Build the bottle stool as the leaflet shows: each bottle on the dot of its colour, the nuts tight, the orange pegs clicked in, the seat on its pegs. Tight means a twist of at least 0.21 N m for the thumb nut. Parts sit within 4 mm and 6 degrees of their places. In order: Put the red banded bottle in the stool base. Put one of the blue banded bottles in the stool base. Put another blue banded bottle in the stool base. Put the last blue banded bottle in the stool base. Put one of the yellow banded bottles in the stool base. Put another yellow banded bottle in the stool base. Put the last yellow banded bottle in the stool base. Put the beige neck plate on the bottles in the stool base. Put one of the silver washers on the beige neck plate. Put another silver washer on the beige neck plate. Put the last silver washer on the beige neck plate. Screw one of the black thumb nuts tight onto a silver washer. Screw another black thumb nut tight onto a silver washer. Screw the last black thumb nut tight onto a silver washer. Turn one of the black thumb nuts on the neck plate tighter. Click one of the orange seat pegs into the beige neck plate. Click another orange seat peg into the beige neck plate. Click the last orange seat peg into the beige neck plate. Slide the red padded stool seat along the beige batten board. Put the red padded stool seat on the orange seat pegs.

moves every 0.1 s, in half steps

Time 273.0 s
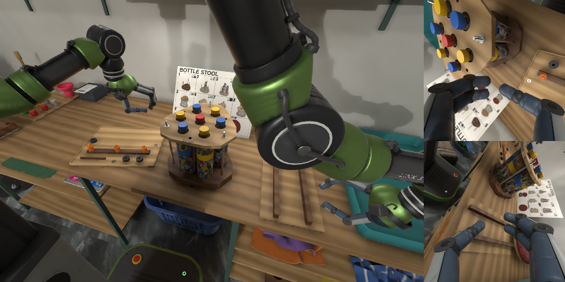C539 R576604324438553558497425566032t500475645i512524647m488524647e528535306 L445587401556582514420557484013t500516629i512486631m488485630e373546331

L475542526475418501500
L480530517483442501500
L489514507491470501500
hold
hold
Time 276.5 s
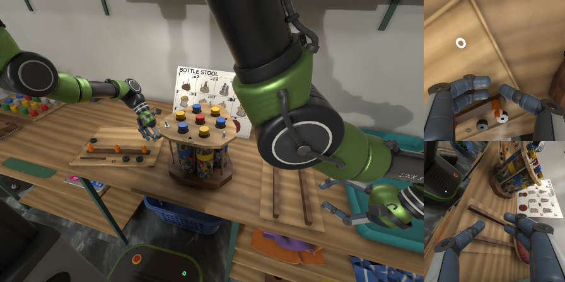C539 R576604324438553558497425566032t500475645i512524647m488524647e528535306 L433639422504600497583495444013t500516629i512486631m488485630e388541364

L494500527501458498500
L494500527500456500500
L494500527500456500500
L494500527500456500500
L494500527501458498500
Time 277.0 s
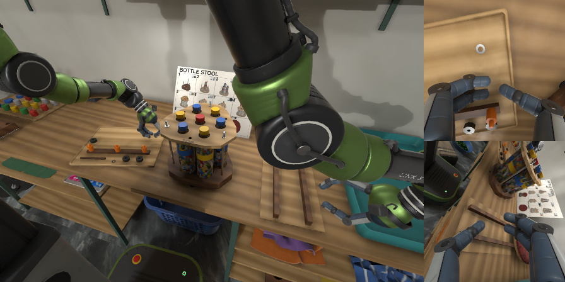C539 R576604324438553558497425566032t500475645i512524647m488524647e528535306 L432640428505600498596495474013t500516629i512486631m488485630e387541364

L494500525501460498500
L495500522500464500500
L496500513500476500500
hold
L497500501
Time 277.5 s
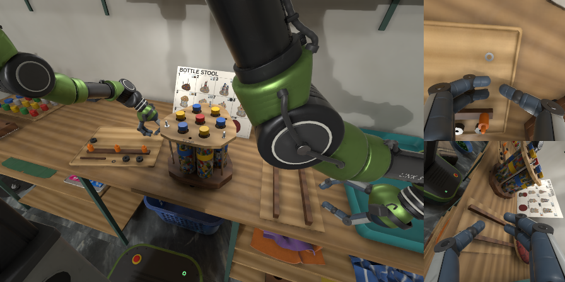C539 R576604324438553558497425566032t500475645i512524647m488524647e528535306 L431640432506600499600494494013t500516629i512486631m488485630e386541363

hold
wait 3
L497498510502488501500
L494498519502474501500
L494498527500464500500
L493498529500460500500
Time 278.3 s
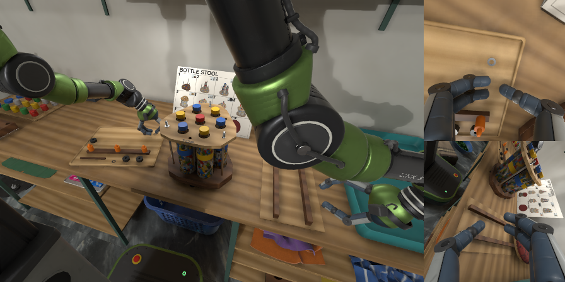C539 R576604324438553558497425566032t500475645i512524647m488524647e528535306 L431640435505600500600495506013t500516629i512486631m488485630e386541363

L493498529500460500500
L494500525500464500500
L495500517
hold
L497498501502496501500
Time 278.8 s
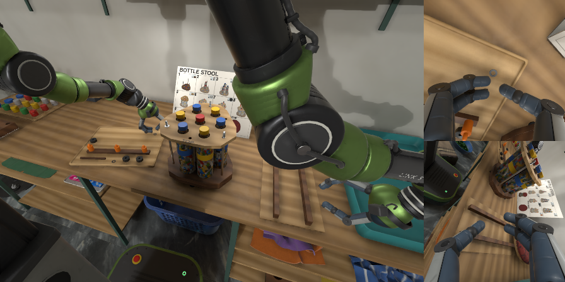C539 R576604324438553558497425566032t500475645i512524647m488524647e528535306 L430640440505600501596495527013t500516629i512486631m488485630e386541364

hold
hold
hold
hold
L494516506
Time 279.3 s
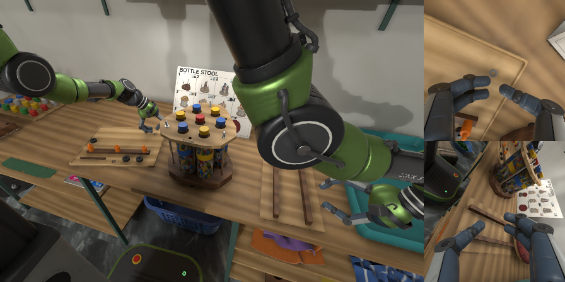C539 R576604324438553558497425566032t500475645i512524647m488524647e528535306 L430640440505600501596495528013t500516629i512486631m488485630e386541364

L490530512
L490534514
L491530508
L495524503
L496520499
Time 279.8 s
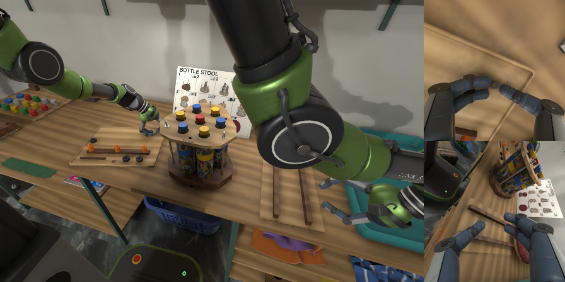C539 R576604324438553557497425566032t500475645i512524647m488524647e528535306 L429647442505600501596495528013t500516629i512486631m488485630e388538372

L497512497
L497506497
hold
hold
Lt500496501i500504501m500504501
hold
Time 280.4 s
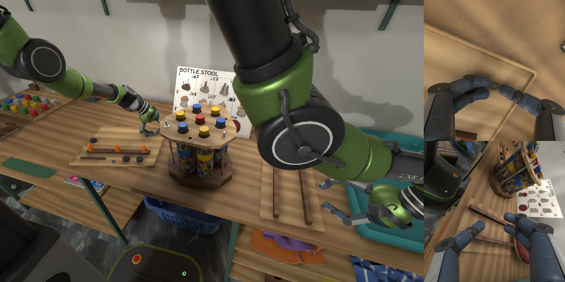C539 R576604324438553558497425566032t500475645i512524647m488524647e528535306 L429647443505600502596495528013t500516629i512486630m488486630e389536374

Lt500495500i500505500m500505500
Lt500495500i500505500m500505500
Lt500495500i500505500m500505500
L495500494t500495500i500505500m500505500
L494494494t500495500i500504500m500505500
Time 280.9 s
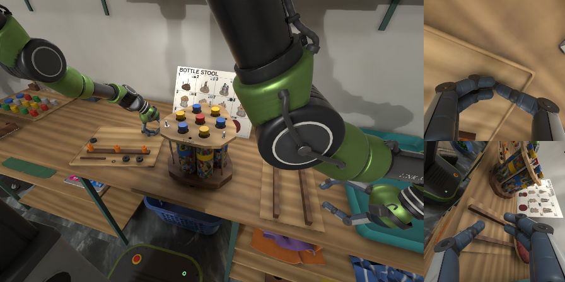C539 R576604324438553558497425566032t500475645i512524647m488524647e528535306 L429647443505600502596494528001t500511630i512493631m488492631e389537374

L494488494t500499499i500501499m500501499
L495484494t500497497i500501498m500503497
L499476497t500496496
L499470497t500495497i500502499m500504498
L499466497
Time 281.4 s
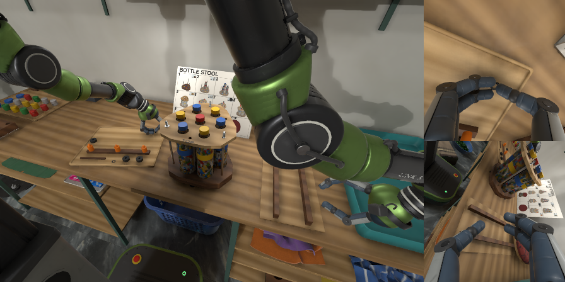C539 R576604324438553557497425566032t500475645i512524647m488524647e528535306 L429644442505600501596495528001t500511629i512493630m488492631e387539369

L498464499
L498472499
hold
hold
hold
hold
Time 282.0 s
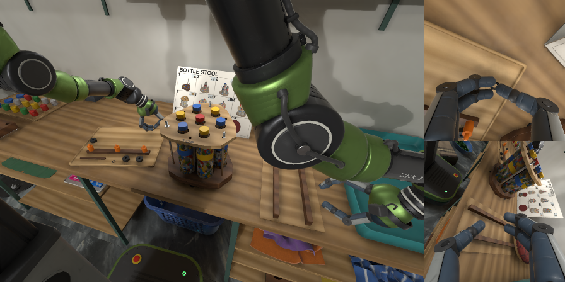C539 R576604324438553557497425566032t500475645i512524647m488524647e528535306 L429639442505600501596495528001t500511629i512493631m488492631e386541365

L506478495500502500500
L516454490501504498500
L529424488501506498500
L538404485501508498500
L543390482498510499500
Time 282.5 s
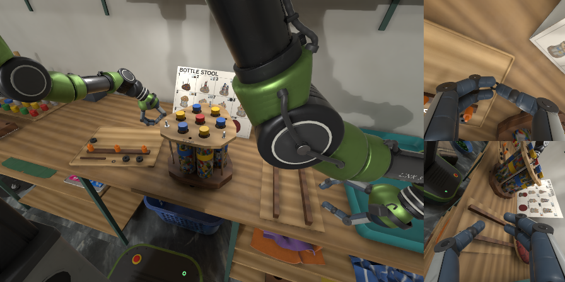C539 R576604324438553558497425566032t500475645i512524647m488524647e528535306 L433627441506600502597494525001t500511629i512493631m488492631e385543359

L546384481498510499500
L548380481498510499500
L546382481500508500500
L548382479500510500500
L551384478501510498500
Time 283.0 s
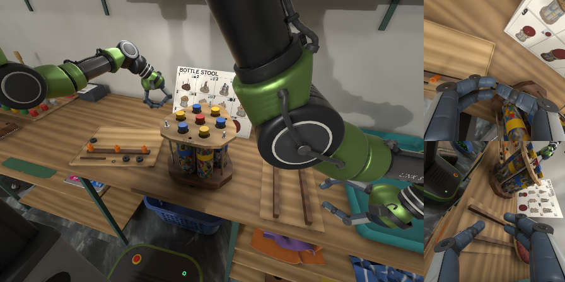C539 R576604324438553557497425566032t500475645i512524647m488524647e528535306 L444602437506600501598494518001t500511629i512493631m488492631e386544355

L562392475499510497500
L574406471498510499500
L590428465498510499500
L602448460498512499500
L612468457501512498500
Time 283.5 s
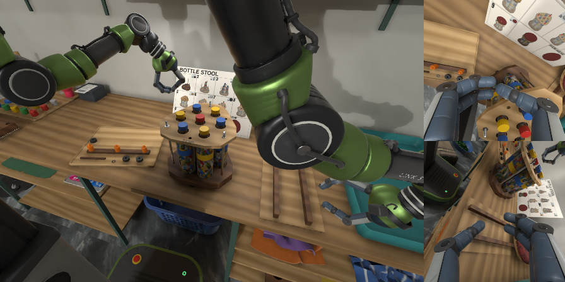C539 R576604324438553557497425566032t500475645i512524647m488524647e528535306 L462583430506600500599494510001t500511629i512493631m488492631e392542358

L617484454501510498500
L617494454501510498500
L616496456499510497500i500502500m500505497
L605498459499508497500
L588502465501506498500
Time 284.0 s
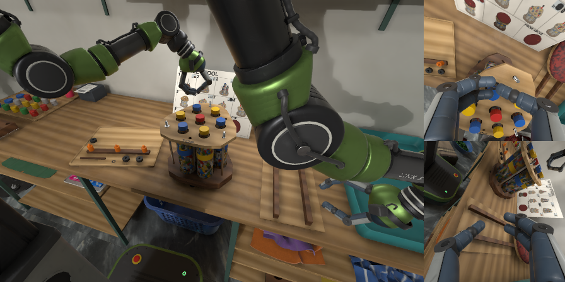C539 R576604324438553557497425566032t500475645i512524647m488524647e527535306 L488581421507600500600493502001t500511629i512493631m488492631e404538361

L563512473501504498500
L539520483501504498500
L516520490
hold
L499502497
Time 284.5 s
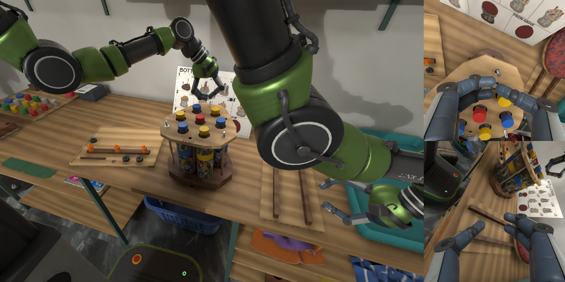C539 R576604324438553557497425566032t500475645i512524647m488524647e527536306 L497584417507600500600493500001t500511629i512493631m488492631e409536362

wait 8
L497498497
hold
hold
hold
L505506510
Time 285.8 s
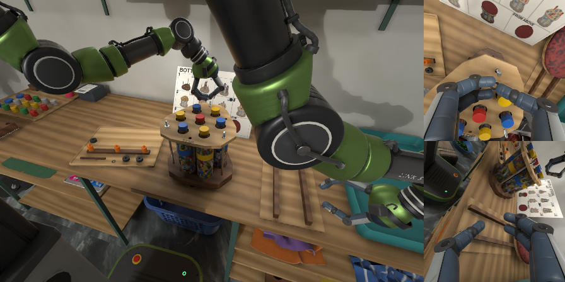C539 R576604324438553558497425566032t500475645i512524647m488524647e527536306 L497584417507600500600493500001t500511629i512493631m488492631e409536361

L511514518
L512518516
L506520508
L501518503
L496514499
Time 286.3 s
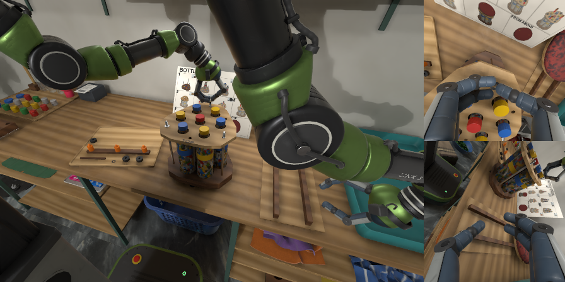C539 R576604324438553557497425566032t500475645i512524647m488524647e527536306 L499588420507600500600493500001t500511629i512493631m488492631e411535364

hold
hold
L497500497
hold
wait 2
L499502497
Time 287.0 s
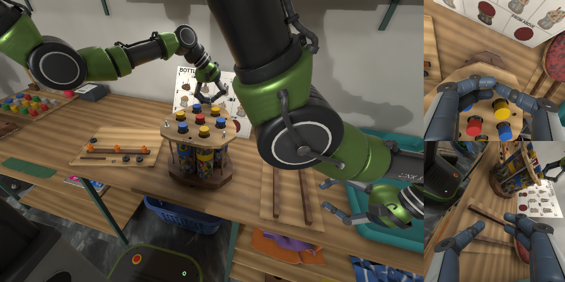C539 R576604324438553557497425566032t500475645i512524647m488524647e527536306 L499590420507600500600493500001t500511630i512494631m488492631e411535364

L499504497
L497506497
L497504497
L497504497
hold
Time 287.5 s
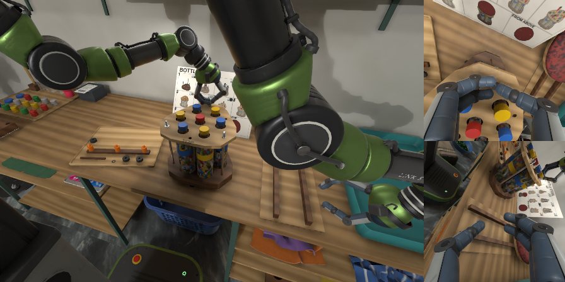C539 R576604324438553558497425566032t500475645i512524647m488524647e527536306 L499590420507600500600493500001t500511629i512494631m488492631e411535364

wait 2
L497500497t500498499i500501499m500503498
L497498497t500499500i500501500m500501500
Lt500502500i500498500m500498500
L497494497t500503500i500497500m500497500
L497476497t500505500i500495500m500495500
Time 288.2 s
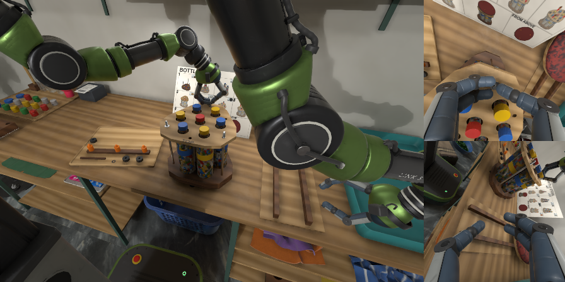C539 R576604324438553557497425566032t500475645i512524647m488524647e527536306 L499590420507600500600493500004t500512630i512492631m488491631e411535364

L494454498
L489440496t500501500i500495500m500497500
L478438495t500499500i500497500
L459452490500502500500
L436470482500504500500
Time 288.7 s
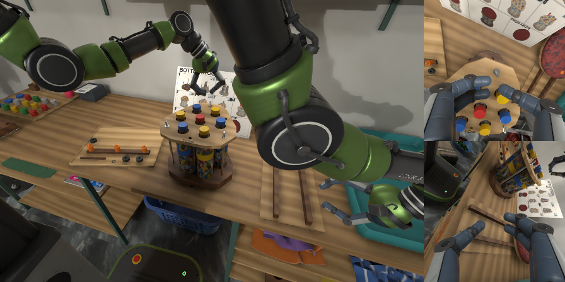C539 R576604324438553558497425566032t500475645i512524647m488524647e527536306 L496579419508600500600492500011t500515630i512487631m488487631e409536363

L410488474500508500500i500500499
L388494470499508502500
L377498466499508502500
L373498465499508502500
L372500467499510502500
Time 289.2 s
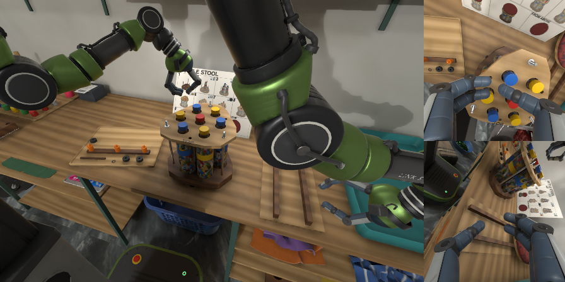C539 R576604324438553558497425566032t500475645i512524647m488524647e527536306 L473578413507600500600493494010t500514630i512487630m488487631e393543352

L373500465499510502500
L373504465499510502500
L373510465499508502500
L375522465499510502500
L378536467499510502500
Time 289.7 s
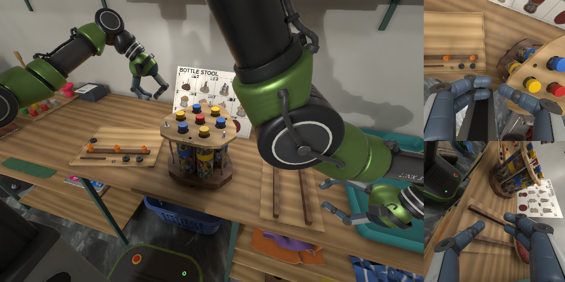C539 R576604324438553558497425566032t500475645i512524647m488524647e528535306 L445580406507600499599493487010t500514630i512487630m488487631e379546338

L386556469499510502500
L396572472499510502500
L405586475499510502500
L412594475499508502500
L415598476499508502500
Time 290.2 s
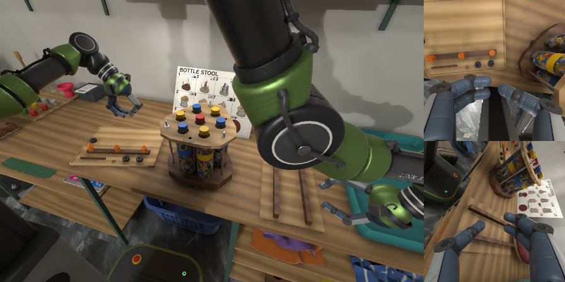C539 R576604324438553558497425566032t500475645i512524647m488524647e528535306 L423595400506600498598494480010t500514630i512487630m488487631e372546324

L418600475500508500500
L419600477502508501500
L417600477502508501500
L417598477501510503500
L422598476499510502500
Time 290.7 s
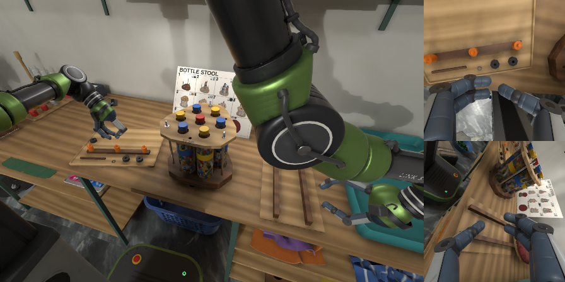C539 R576604324438553558497425566032t500475645i512524647m488524647e528535306 L405618395506600498596493473010t500514630i512487630m488487631e374545317

L435596480499508502500
L452592487
L471580491
L485562495
L494538498
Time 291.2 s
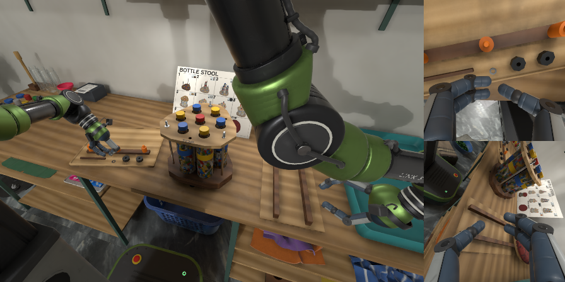C539 R576604324438553558497425566032t500475645i512524647m488524647e528535306 L396637393506600498595494470010t500514630i512487630m488487631e376545321

hold
L498504499
hold
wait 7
L498500499
L498502499
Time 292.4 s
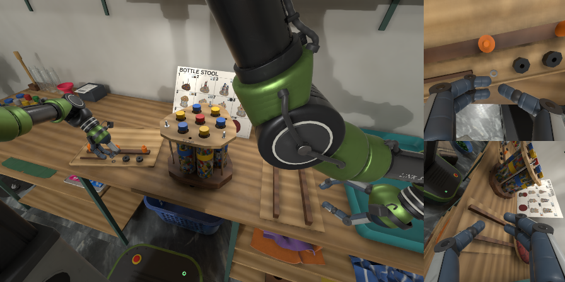C539 R576604324438553558497425566032t500475645i512524647m488524647e528535306 L395639393505600498595494470010t500514630i512487630m488487631e376546322

hold
L498500499
hold
hold
L501512504500504500500
L503524511500508500500
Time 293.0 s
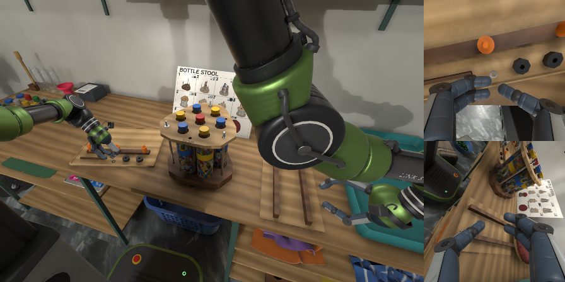C539 R576604324438553558497425566032t500475645i512524647m488524647e528535306 L396640393505600498595494469010t500514630i512487630m488487631e376546323

L501530511
L498530506
L498526499
L499522497
L498518499
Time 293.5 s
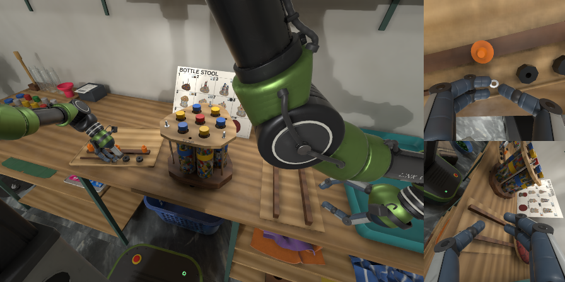C539 R576604324438553557497425566032t500475645i512524647m488524647e528535306 L396646394505600497594494467010t500514630i512487630m488487631e376546328

L498516499
L498512499
hold
hold
Lm500501500
hold
Li500500501
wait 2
Lt500496500i500505500m500505500
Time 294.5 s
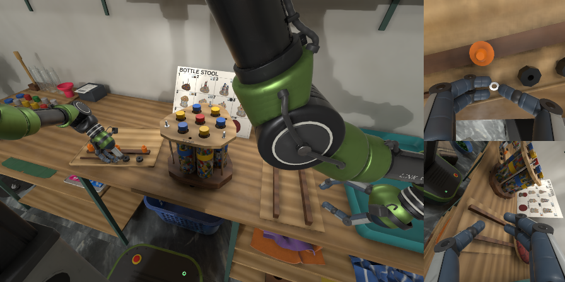C539 R576604324438553558497425566032t500475645i512524647m488524647e528535306 L396647394505600498594494467010t500514629i512487630m488487630e376546329

hold
Lm500505500
Lt500496500i500505500m500505500
L496502499t500496500i500505500m500505500
L494496498
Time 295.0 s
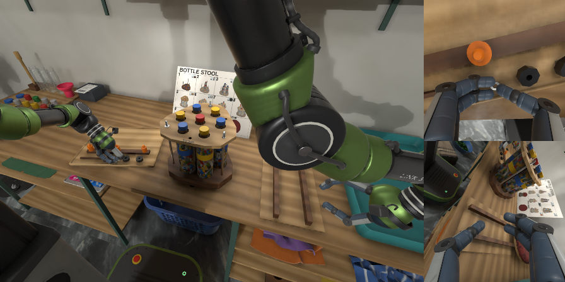C539 R576604324438553558497425566032t500475645i512524647m488524647e528535306 L397647394505600498594494467001t500512629i512493631m488493631e376546329

L494490498t500499500i500500499m500500499
L496486499t500497497i500501498m500501498
L498480499t500497497m500502498
L498474499t500496498i500503499m500503499
L499468497
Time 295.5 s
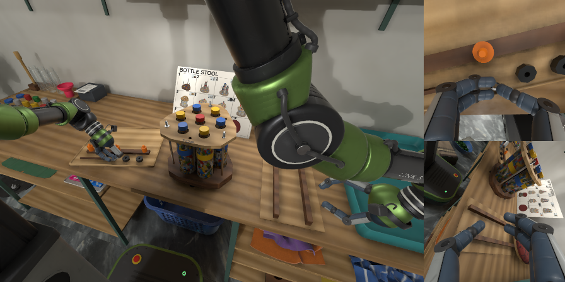C539 R576604324438553557497425566032t500475645i512524647m488524647e528535306 L396644394505600498594494467001t500512629i512493630m488493630e376546327

L499464497
L499468497
hold
hold
hold
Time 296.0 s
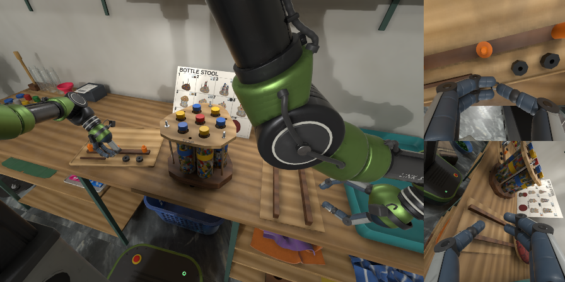C539 R576604324438553558497425566032t500475645i512524647m488524647e528535306 L396639394505600498594494467001t500512630i512493630m488493631e376546324

hold
L509480497500502500500
L525460493
L543432488501504498500
L555414484501504498500
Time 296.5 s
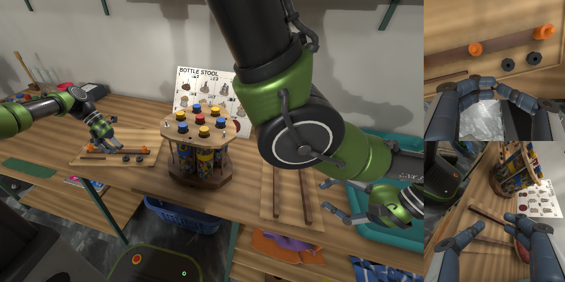C539 R576604324438553557497425566032t500475645i512524647m488524647e528535306 L401631393505600498594494465001t500512630i512494630m488493631e375545321

L564400484501504498500
L568396483501504498500
L570394482499504497500
L570394482499504497500
L570392484499506497500
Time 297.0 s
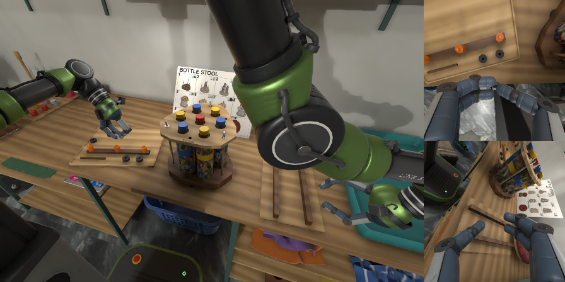C539 R576604324438553558497425566032t500475645i512524647m488524647e528535306 L417608390505600498592494462001t500512630i512494630m488493631e371544316

L570394482
L575396481499506497500
L579402481
L591414478498506499500
L602430475
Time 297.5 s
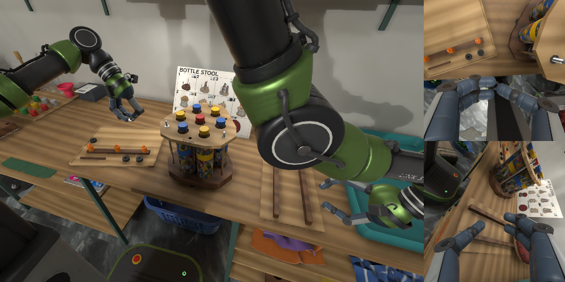C539 R576604324438553558497425566032t500475645i512524647m488524647e528535306 L435586385505600497591494459001t500512630i512494630m488493631e369545322

L613450474499506497500
L618468471
L622484471499506497500
L624494471
L624498471501504498500
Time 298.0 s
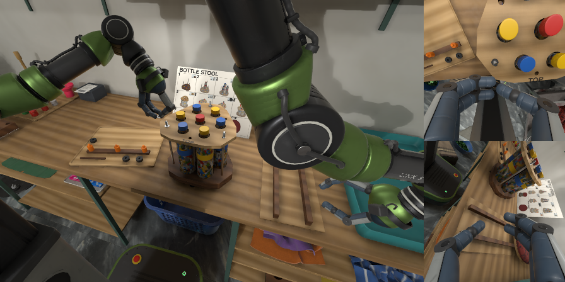C539 R576604324438553557497425566032t500475645i512524647m488524647e528535306 L462581379505600497589494455001t500512630i512494630m488493631e377546335

L625498469501504498500
L625500469501504498500
L625500469499506497500
L624500471
L623498473499504496500
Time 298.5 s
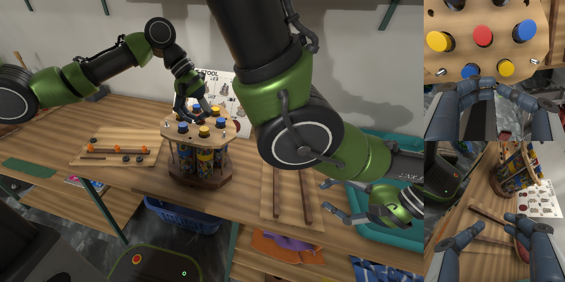C539 R576604324438553557497425566032t500475645i512524647m488524647e527535306 L490581373505600496588494452001t500512630i512494630m488493631e394544344

L610500475501504496500
L594502479
L565514485501502498500
L540524492
L516522495
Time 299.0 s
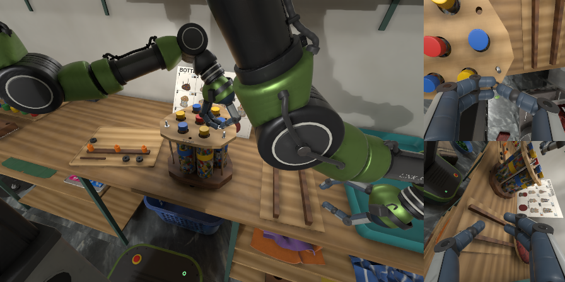C539 R576604324438553557497425566032t500475645i512524647m488524647e527536306 L507583369506600496587493451001t500512630i512494630m488493631e408540347

L505510497
hold
hold
hold
hold
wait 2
